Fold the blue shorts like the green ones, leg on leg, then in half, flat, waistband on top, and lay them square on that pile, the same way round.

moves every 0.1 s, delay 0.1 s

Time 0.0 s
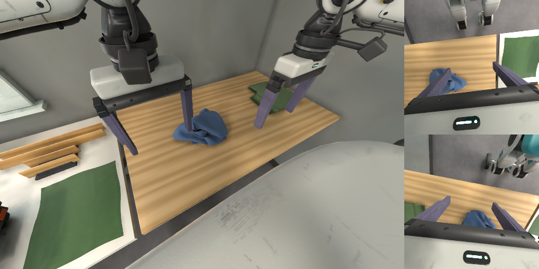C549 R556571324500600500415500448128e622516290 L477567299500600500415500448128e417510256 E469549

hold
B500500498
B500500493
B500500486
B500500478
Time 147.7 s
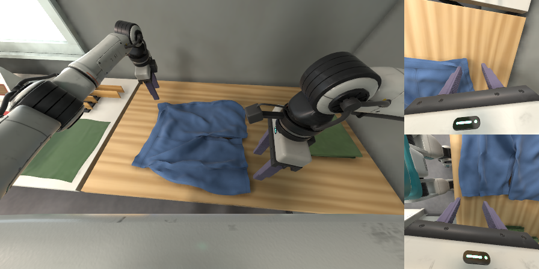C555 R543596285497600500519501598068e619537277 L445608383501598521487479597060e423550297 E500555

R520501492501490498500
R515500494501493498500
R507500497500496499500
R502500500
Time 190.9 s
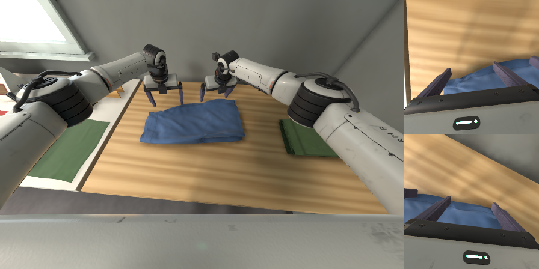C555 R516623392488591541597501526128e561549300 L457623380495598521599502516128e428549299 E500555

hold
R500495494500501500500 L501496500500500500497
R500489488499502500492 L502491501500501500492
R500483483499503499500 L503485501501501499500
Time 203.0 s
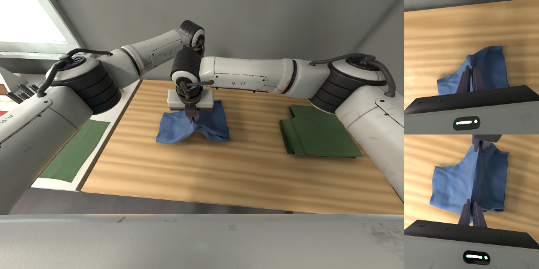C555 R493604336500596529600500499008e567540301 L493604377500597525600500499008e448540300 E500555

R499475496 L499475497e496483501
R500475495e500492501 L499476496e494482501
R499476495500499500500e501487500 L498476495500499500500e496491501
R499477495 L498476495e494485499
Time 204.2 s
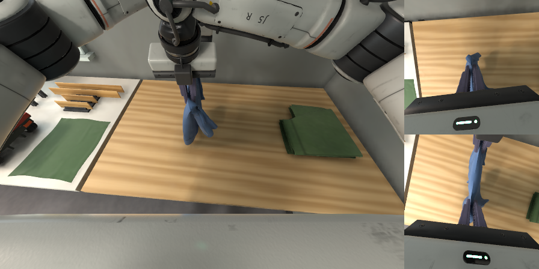C555 R492571328500595531600500502008e565523301 L491572370499597525600500502008e441521300 E500555

R499488496e500489498 L499488496
R500494497e501491498 L499494498
R500498499
hold
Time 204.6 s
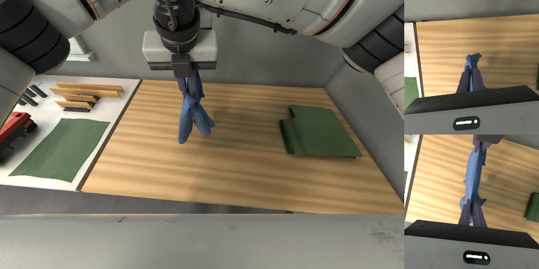C555 R491567327499595531600500503008e565518300 L490568369499597526600501503008e439518299 E500555

hold
hold
hold
hold
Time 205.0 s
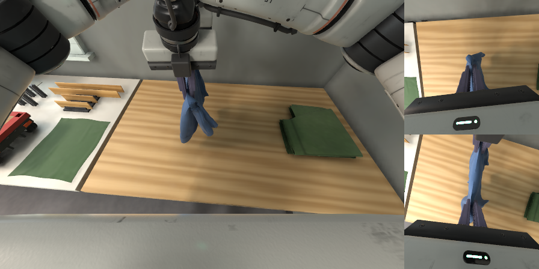C555 R491567327500595531600500502008e565518300 L491568369499597526600500503008e440518299 E500555

hold
hold
hold
hold
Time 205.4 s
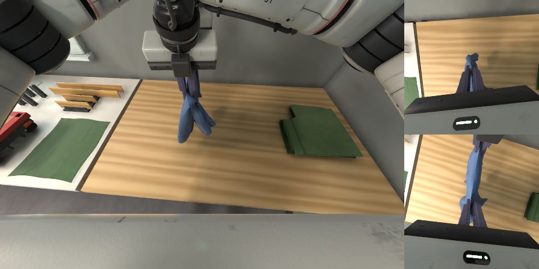C555 R491567327500595531600500503008e565518300 L491568369499597526600501503008e440518299 E500555

hold
hold
hold
hold
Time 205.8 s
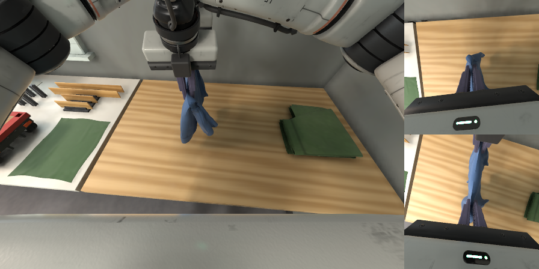C555 R491567327500595531600500503008e565518300 L491568369499597526600500503008e440518299 E500555

hold
hold
hold
hold
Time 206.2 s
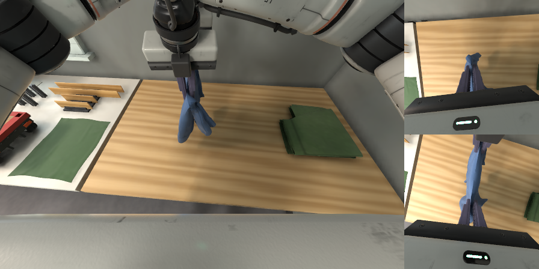C555 R491567327499595531600500503008e565518300 L491568369499597526600501503008e440518299 E500555

hold
hold
hold
hold
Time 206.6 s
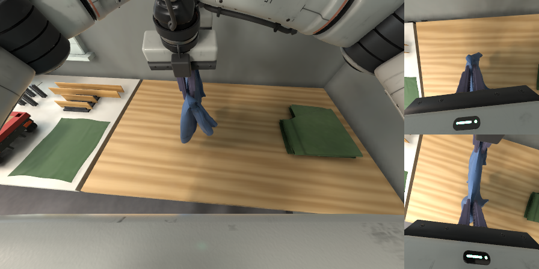C555 R491567327500595531600500503008e565518300 L491568369499597526600500503008e440518299 E500555

hold
hold
hold
hold
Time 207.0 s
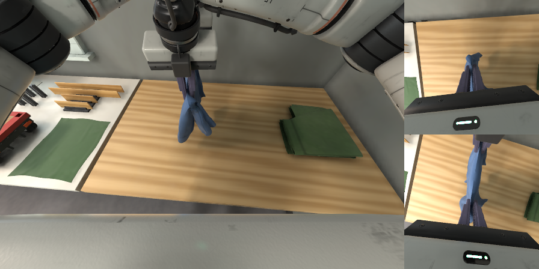C555 R491567327499595531600500503008e565518300 L491568369499597526600501503008e440518299 E500555

hold
hold
hold
hold
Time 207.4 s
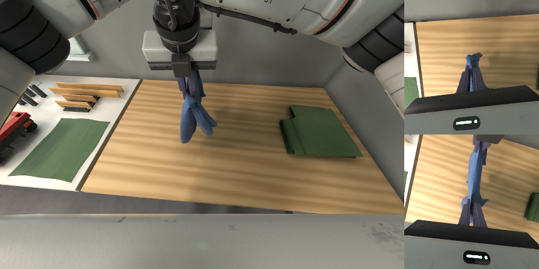C555 R491567327500595531600500502008e565518300 L491568369499597526600500503008e440518299 E500555

hold
hold
hold
hold
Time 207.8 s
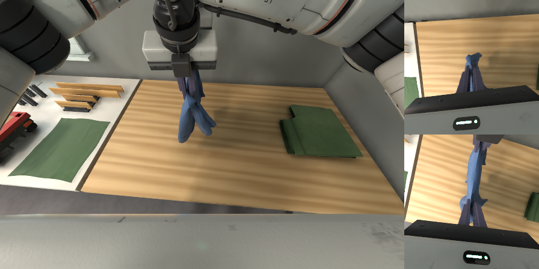C555 R491567327500595531600500503008e565518300 L491568369499597526600501503008e440518299 E500555

hold
hold
hold
hold
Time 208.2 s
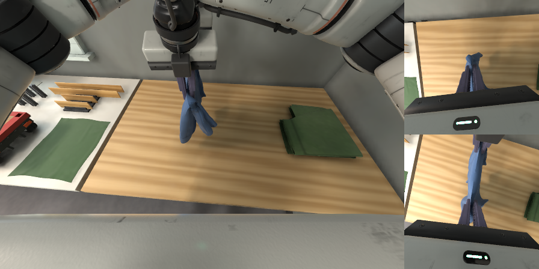C555 R491567327500595531600500503008e565518300 L491568369499597526600500503008e440518299 E500555

hold
hold
hold
hold
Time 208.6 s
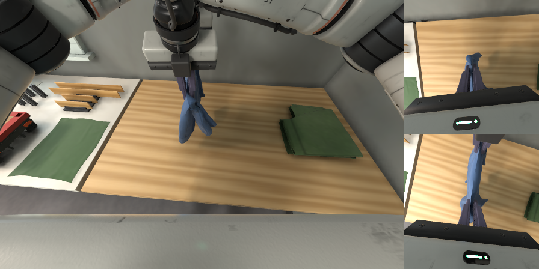C555 R491567327500595531600500503008e565518300 L491568369499597526600501503008e440518299 E500555

hold
hold
hold
hold
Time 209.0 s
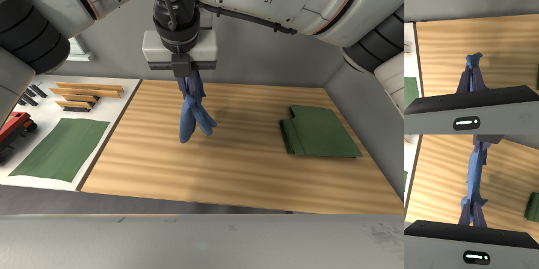C555 R491567327500595531600500503008e565518300 L491568369499597526600500503008e440518299 E500555

hold
hold
hold
Re501495499
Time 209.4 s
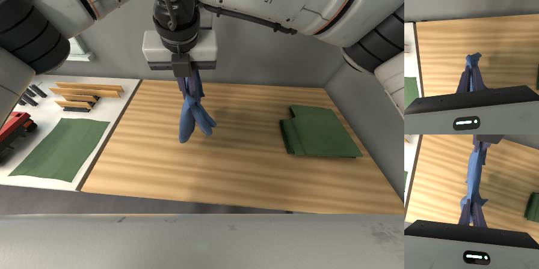C555 R491567327500595531600500503008e565518300 L491568369499597526600501503008e440518299 E500555

Re503484496
Re504474493
Re503471491
Re501470489
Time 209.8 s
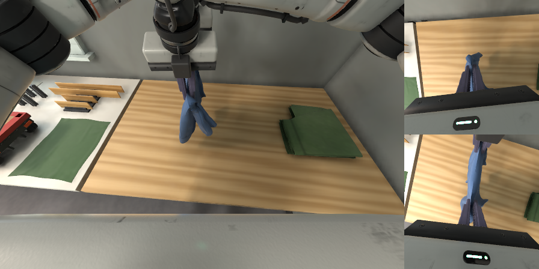C555 R491568327500595531600500502008e566512298 L491568369499597526600500503008e439518299 E500555

Re500471488
R498499498e499480491 L497499499500499500500
R495499497499498501500e498493497 L492499498500498500500
R491500496499496502500 L485500496500496501500
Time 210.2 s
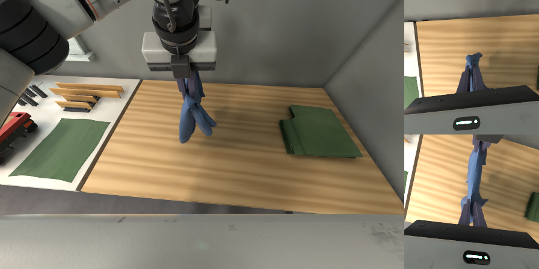C555 R491568327499595531600500503008e566501294 L490568368499597525600501504008e439518299 E500555

R487500495499495502500 L480501495499495502500
R485500494499494502500 L477501494499494502500
R484500493499494502500 L475500493499494502500
R483501493499493503500 L474500492499494502500
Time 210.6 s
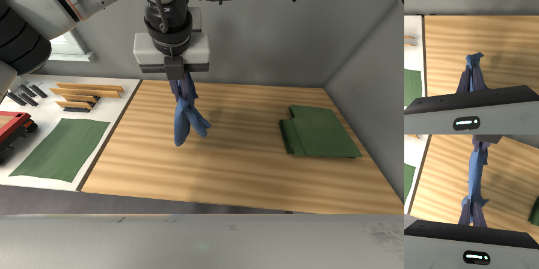C555 R485568325494596529599503511008e564502294 L481569366494597524599503512008e432518299 E500555

R483501493499493503500 L474501492499493503500e482495495
R484500493499493503500 L474501492499493503500
R484500493499494503500 L474500492498493502500
R483501494499494502500 L473500492498493502500
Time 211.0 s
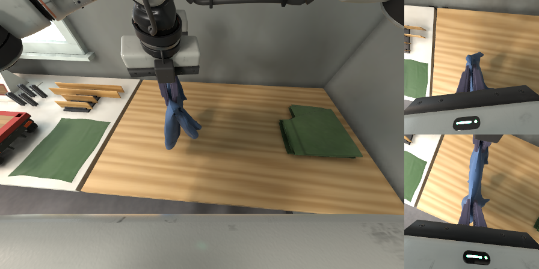C555 R478568322487596526597507521008e561503295 L469569362489597522597507521008e424517297 E500555

R483501494499493502500 L474501492499493503500
R484500494499493503500 L474501491499494503500
R484500494499493503500 L475500491499494502500
R483500494499493503500 L474500491499493502500
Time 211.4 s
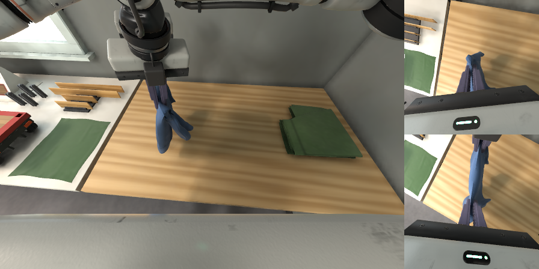C555 R470569319481595523595511531008e558505296 L458569358483597519595510531008e416517295 E500555

R483501494499494503500 L474501491499493503500
R483501495499494502500 L475501492499493503500
R483500495499493502500 L474500491499493502500
R483500494499493503500 L474500491499493502500
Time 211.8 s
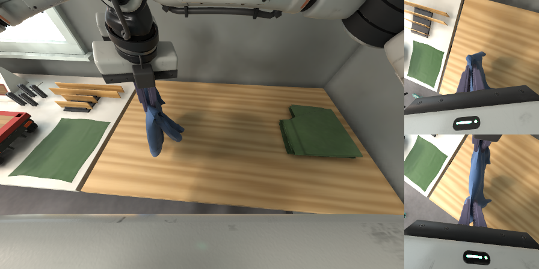C555 R463569317476595520591515540008e554507296 L446570354478596516590514540008e409517292 E500555

R483501495499493503500 L475500491499493502500
R484501495499493503500 L475501491499494503500
R484500495498494503500 L474501491499494503500e488496492
R483500495499494503500 L475501490498493502500e488492490
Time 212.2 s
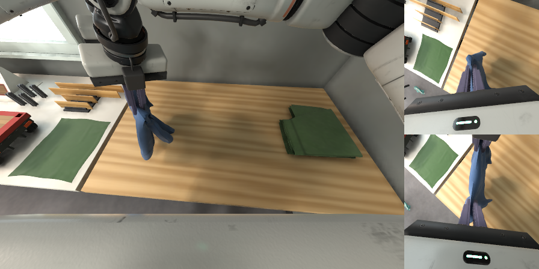C555 R455570314470594515585519549008e551510297 L435570350474596512586517549008e402517288 E500555

R483501496499493503500 L475500490499493502500e488493490
R483501495499493503500e490502499 L475500490499493502500
R483500496499494503500e490499498 L475500490499493503500
R482500496499494502500 L475501490499493503500e490494490
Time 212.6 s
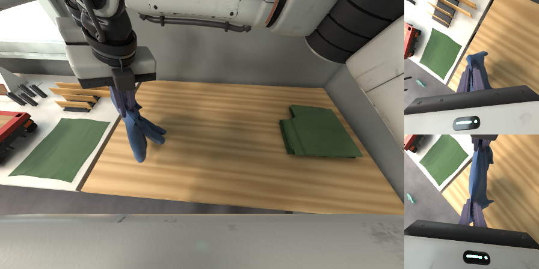C555 R448570312465593510579524556008e546512297 L424570346470595508579520557008e397515284 E500555

R483501495499493502500 L475501490499494502500e489494489
R483500495499493503500 L475500490499494502500e490497491
R483500496499493503500 L475500490499493503500
R483500496499494503500 L476500490499493503500
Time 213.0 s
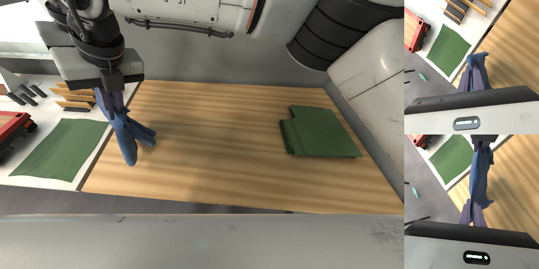C555 R440570310461592504572527564008e541514296 L413571341466594503573524564008e392513279 E500555

R484500496499494503500 L478500490499494502500
R487500497499495502500 L482500492499495502500e494495492
R490500498500497502500 L486500494499496502500e497493494
R495500499500498501500 L493500497e499494496
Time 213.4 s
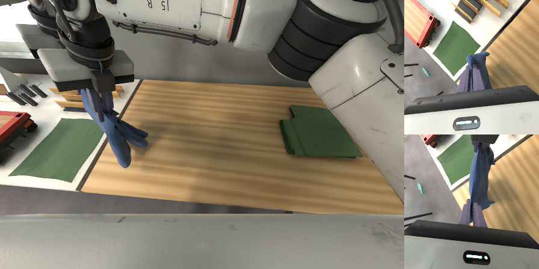C555 R433571309458591500566530569008e536517295 L404571337463593499566527570007e388513275 E500555

L498500499e500498499
R500499500
hold
hold
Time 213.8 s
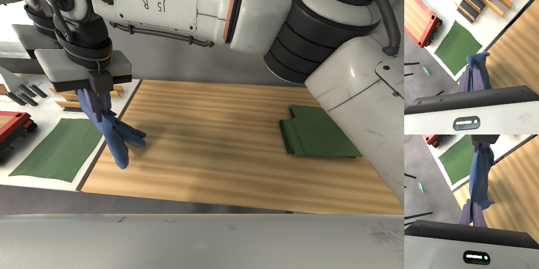C555 R432571309458591499565531570008e534518295 L402571337463593498565528570007e388512275 E500555

hold
hold
hold
hold
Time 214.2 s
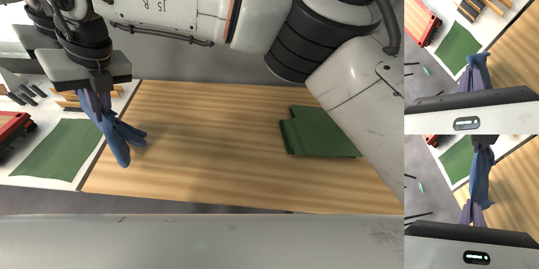C555 R433571309458591499565531570008e534518295 L402571337463593498565528570007e388512275 E500555

hold
hold
hold
hold
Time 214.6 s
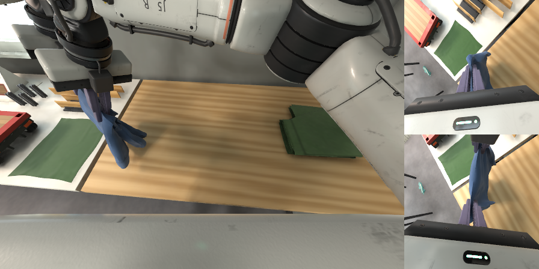C555 R433571309458591499565531570008e534518295 L402571337463593498565528570007e388512275 E500555

hold
hold
hold
hold
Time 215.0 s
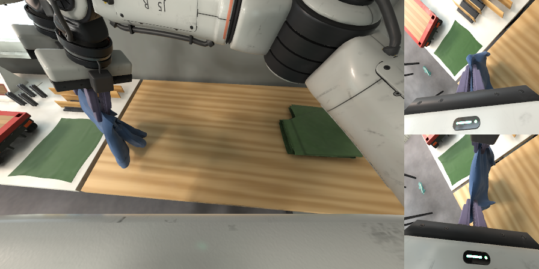C555 R433571309458591499565531570008e534518295 L402571337463593498566528570007e388512275 E500555

hold
hold
hold
hold
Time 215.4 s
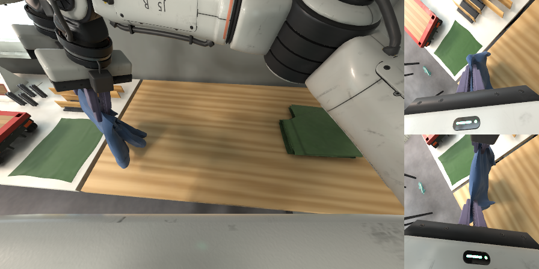C555 R433571309458591499565531570008e534518295 L402571337463593498566528570007e388512275 E500555

hold
hold
hold
hold
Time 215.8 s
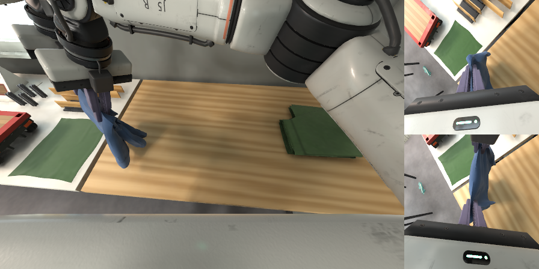C555 R433571309458591499565531570008e534518295 L402571337463593498566528570007e388512275 E500555

hold
hold
hold
hold
hold
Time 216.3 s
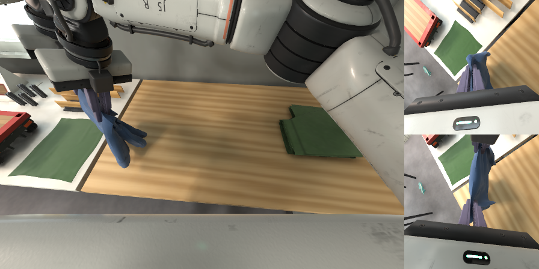C555 R433571309458591499565531570008e534518295 L402571337463593498566528570007e388512275 E500555

hold
B499500500
B492500500
B479500500
B465500500
